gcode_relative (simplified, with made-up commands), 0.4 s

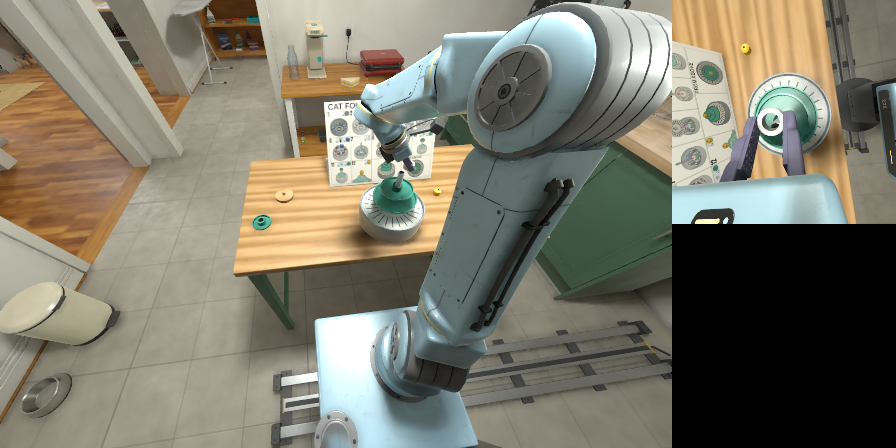R 474 -81 1106, 0 -58 -81, -100 0 0, 27. Base. Camera 14 176 1491, 60 -7 -80, -12 -99 0

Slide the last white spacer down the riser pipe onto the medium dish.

G91 G1 X-0.4 Y9.3 Z-11.7 A0.0 B0.0 C0.0 S18.7
